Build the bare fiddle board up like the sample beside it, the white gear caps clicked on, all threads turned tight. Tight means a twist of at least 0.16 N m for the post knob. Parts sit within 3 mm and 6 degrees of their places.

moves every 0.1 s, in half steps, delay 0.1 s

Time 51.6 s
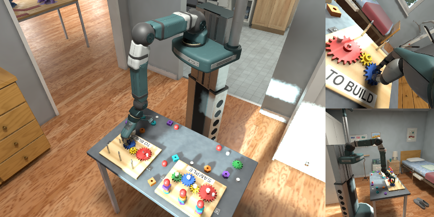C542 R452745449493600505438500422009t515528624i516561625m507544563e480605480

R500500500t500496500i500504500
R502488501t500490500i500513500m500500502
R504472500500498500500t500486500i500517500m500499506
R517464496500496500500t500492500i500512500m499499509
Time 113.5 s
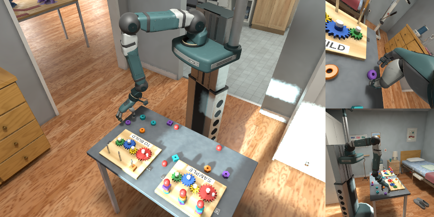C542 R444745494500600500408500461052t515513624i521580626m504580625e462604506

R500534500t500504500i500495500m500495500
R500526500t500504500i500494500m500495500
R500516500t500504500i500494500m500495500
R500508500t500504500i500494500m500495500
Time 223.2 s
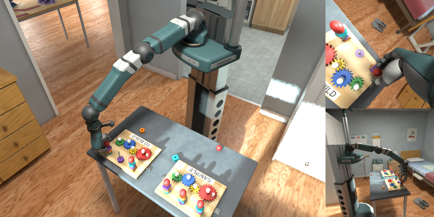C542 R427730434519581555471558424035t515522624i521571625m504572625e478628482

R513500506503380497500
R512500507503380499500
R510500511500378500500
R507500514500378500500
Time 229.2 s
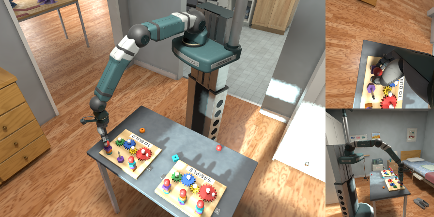C542 R425730436528580447463560571034t516522624i521571626m503572626e474609485

R494500489499378502500m501500500
R497500488499378502500
R500500485500378500500
R502500486500378500500
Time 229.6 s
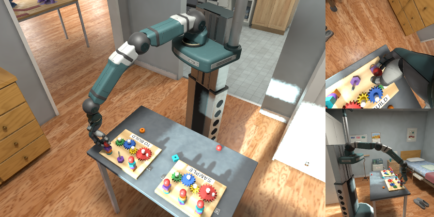C542 R425730435559580488422560517034t516522624i521571626m504572626e474618486

R506500487498378504500
R509500489498380506500
R512498492498378506500
R513500495500380504500
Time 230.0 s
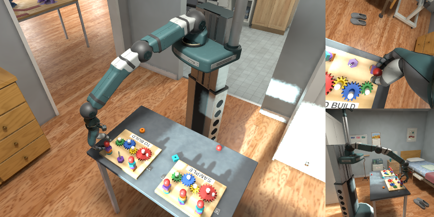C542 R426730434546581536436558449034t516522624i521571626m504572626e476627484

R513500495504380502500
R513502499504378500500
R514500502505378498500
R513498506503378497500
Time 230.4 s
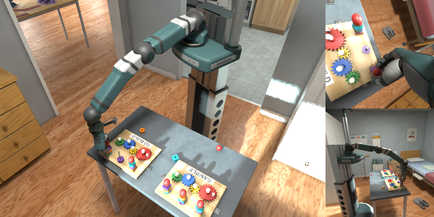C542 R427730435500581559498559419034t516522624i521571626m504572626e479627481

R512500507503380499500
R509500510500380500500
R507500514500380500500
R505498513501378498500
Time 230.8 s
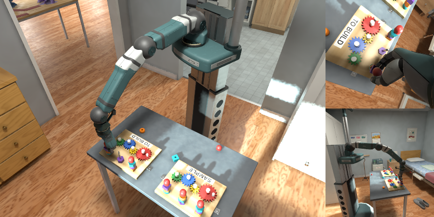C542 R428730435454580539560560447034t516522624i521571626m504572626e481619478

R503498514503378499500
R498500514500378500500
R494500513500378500500
R493500512501386498500
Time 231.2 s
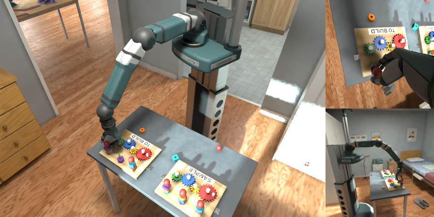C542 R427730436440580490579560513034t516522624i521571626m504572626e481609479

R495498507501428498500
R499500502500472500500
hold
R500500500500500500500
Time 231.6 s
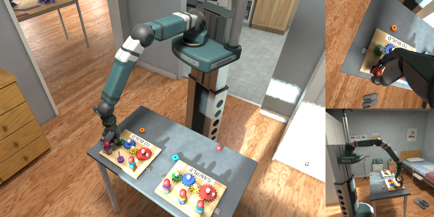C542 R427730437450580466566560545034t516522624i521571626m504572626e479606480

hold
Rt500505500i500494500m500494500
R502502496500502500500
R503506493500504500500t499505500i500494500m500494500
R503504493500512500500t499500500i500499500m500494500
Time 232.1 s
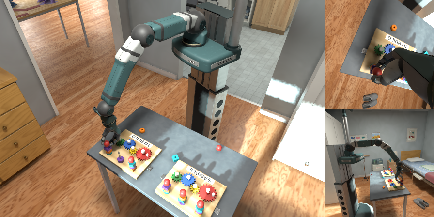C542 R427730436450580467567560545028t516525625i521568626m504567626e479607480

R504502495500524500500m500494499
R504500495500546500500t500502499i500497499m500499499
R503500493500570500500t500507499i500494499m500499499
R500500491500590500500t501512498i499492498m500498499
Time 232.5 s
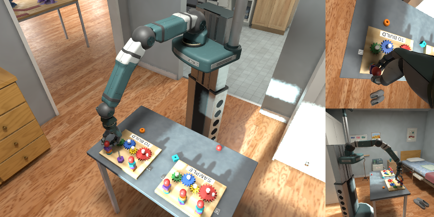C542 R428731436444580480575560527027t515524625i521567626m504564626e480608479

R498500488500602500500t502513497
R497500488500608500500m500497499
R494500489499610502500t503511498
R493500491499610502500
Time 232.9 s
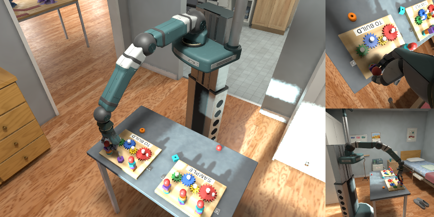C542 R427731435445580524574560469025t514525624i521566626m504564626e481615478

R492500492499610502500
R490500493497610501500
R489500495497610503500t504513497i500492498m500496499
R490500498494610504500
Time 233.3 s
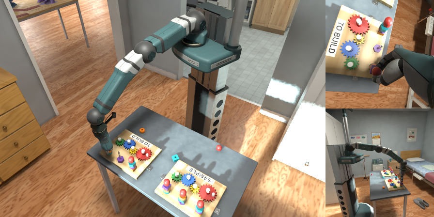C542 R427731435477580556529560426025t514525625i521566626m504564625e480625479

R488500502494610504500
R488498503495610502500
R489500504496610498500
R491500507497610497500
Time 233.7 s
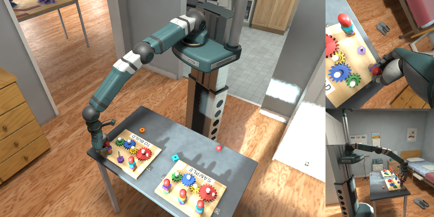C542 R426731435522582553466557425025t514525624i522566626m504564626e478628482

R492500508500610496500
R494500508502610494500
R496500509502610496500
R498500510501610498500
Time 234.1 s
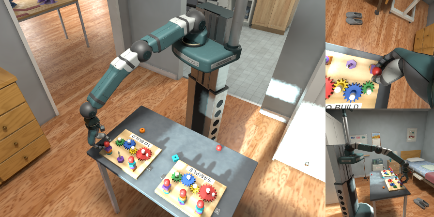C542 R426731436556580521425560471025t514525624i521566626m504564626e475627485

R500498511500610500500
R502498510500610500500
R505498509500602500500t505512497
R504498506500566500500
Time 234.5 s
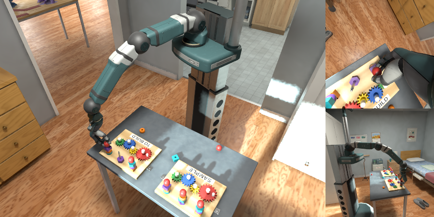C542 R426731436555580475427560533025t514525624i521566626m504564626e474617486

hold
hold
hold
R500498500500510500500t505520494i499487496m500494497
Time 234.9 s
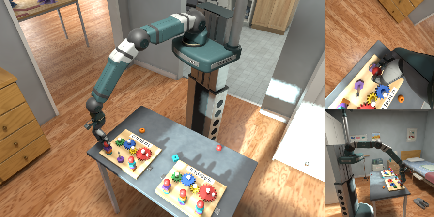C542 R426731436549580465435560547025t515525624i521566626m504564626e474614486

R500498500500522500500t506531490i499480493m500490496
R502498501500536500500t506533487i499478492m501489495
R503498503500546500500t506533487
R503498503500552500500i498477491
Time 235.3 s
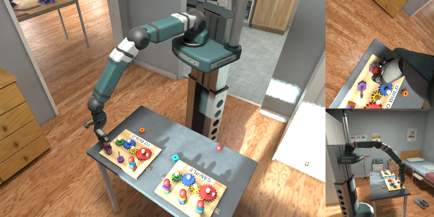C542 R426731436541580456446560559023t515527624i523566626m504563625e474612486

R504498502500554500500
R504498502500554500500
R504498502500552500500
R504498502500552500500
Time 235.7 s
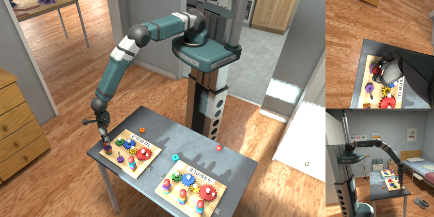C542 R427731436521580444472560575022t513527624i523565626m504563625e475609485

R504498502500550500500t510532487
R504498502500532500500
Rt513532487m500489495
hold
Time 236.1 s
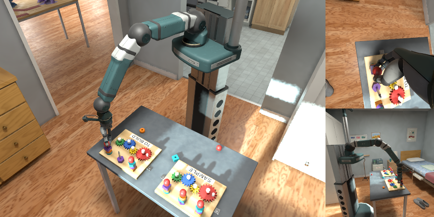C542 R427731436505580440493560579021t511528624i524565626m504564625e476607484

R499498502501502498500
Rt514532488i496476491
hold
R501498503500504500500t515532488m501489496
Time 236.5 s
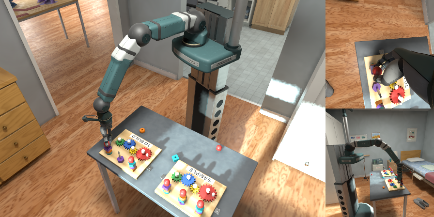C542 R427731436505580440494560580022t511528624i523566626m504564625e476607484

R504498502500520500500
R504498502500540500500
R506498501501550498500t516532487
R506498501501548498500
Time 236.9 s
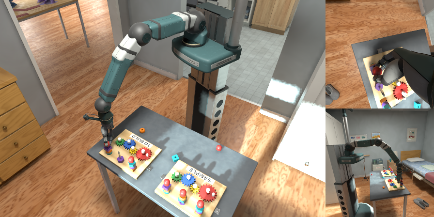C542 R427731436494580440508561579022t511527624i522566626m504563625e476606484

R504498502501530498500
hold
R493500501500504500500t514533486m500496498
hold
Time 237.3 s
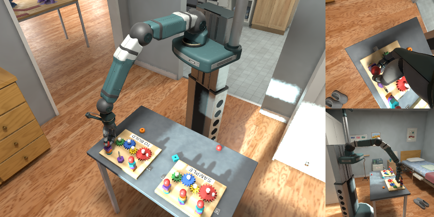C542 R428731436484580442522560577020t514527624i521566626m504559624e477606483

hold
R496500500500522500500
R497500501500542500500
R498500499500550500500
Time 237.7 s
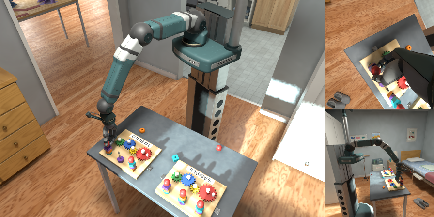C542 R428731436478580444529560575019t513528624i521566626m504559623e478606482

R498500499500548500500i499474490m500498500
R497500501500532500500
hold
Rt517532486i499473489
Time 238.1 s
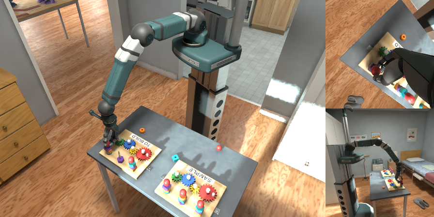C542 R428731435464580452547560564018t512529623i520567626m504557623e479606481

R492500508500502500500t516530487i500474490m501496498
Rt512523492i500480493m500497499
R491500507500498500500t505508498i499493498m500500499
R490500509500494500500t499499500i499501500m499503501
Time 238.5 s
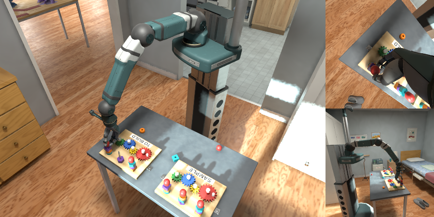C542 R429731435464580452548560564016t513529624i521567626m504554622e479606481

R490498509500484500500t500497500i499503500m500506501
R490492509500478500500t500495500i500504500m500508501
R492480509500482500500t502483500i500514499m500524502
R493466510t502482501i501518498m500527502
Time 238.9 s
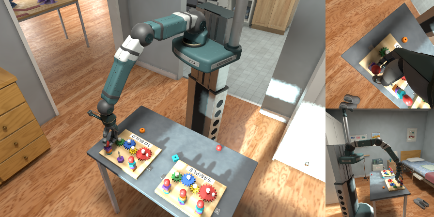C542 R428730435470580448541560569026t513525623i520573626m503560623e479606481

R500452504500496500500t502486501m501524501
R513448499499492502500t501494500i501504499
R537460496496478505500i500497501m501503501
R558482497494462508500i500496501m500498501
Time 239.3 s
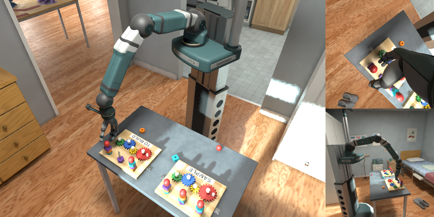C542 R429720436472579446536561571063t515510624i521588625m504587624e479597483

R580506496492442514500
R598522495489422519500i500499500
R605530495489408526500
R603530495489400530500
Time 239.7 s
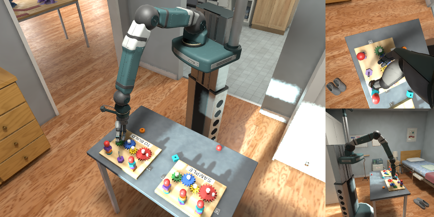C542 R448722435492573432494568573060t515509624i521585626m504585625e485588481

R599530493491398535500
R595528491493398541500
R596526490494398543500
R598524486497400547500
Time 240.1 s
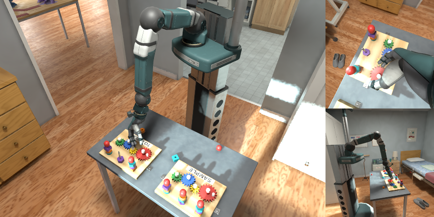C542 R469728434524571434432561541060t515509624i521584626m504585625e490588476

R600524485498402549500
R603524484497404551500
R609526484498406554500
R614526484497408553500
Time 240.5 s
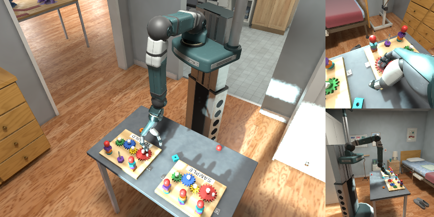C542 R490733432536582456407530479060t515509624i521584626m504585625e498594469

R610528487497420547500
R599532488497436538500
R569534491497460523500
R537530494498480510500
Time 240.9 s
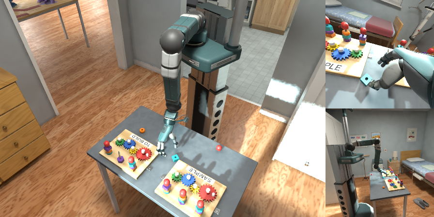C542 R510740431528592472426502433060t515509624i521584626m504585625e511603460

R515518496
hold
hold
hold
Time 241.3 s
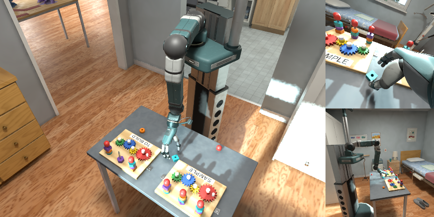C542 R513743430527592473429500429060t515509624i521584626m504585625e514608459

R507512494500498500500t500506501i500496500m500495500
R511524490500496500500
R509532489t500505500i500496500m500495500
R505530493500498500500t500504500i500495500m500495500
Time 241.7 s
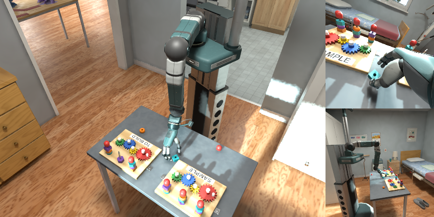C542 R515746429528592473431500428052t515514625i521581626m504580625e515611458

R503522499t500503500i500495500m500495500
R499514502t500504500i500495500m500495500
R500506500t500504500i500495500m500495500
R500502500t500504500i500494500m500495500
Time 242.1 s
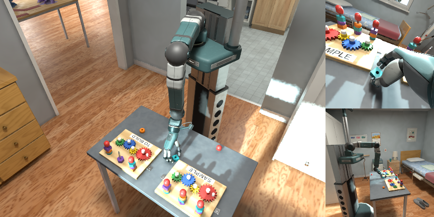C542 R515751429528592474431500428042t515518625i521576626m504575625e516615458

Rt500504500i500494500m500495500
Rt500504500i500494500m500495500
Rt500505500i500494500m500495500
Rt500505500i500494500m500495500
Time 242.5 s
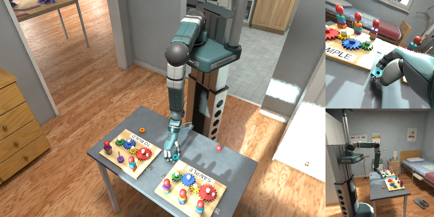C542 R515751429528592473431500428031t515522625i521569626m504569625e516616458

Rt500505500i500494500m500495500
Rt500500499i500499500m500494500
Rt500505499i500496499m500499499
R500498500t501511498i500493498m500499499
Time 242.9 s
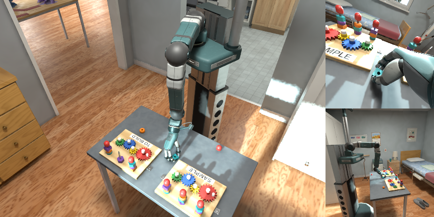C542 R515751429528592473431500428027t515522625i521566626m504564626e516616458

R498486499t501517496i500491497m500498498
R496470500i500490497m500496498
R482454501500504500500t502516496m500495498
R465446500500508500500t502515497i499489497
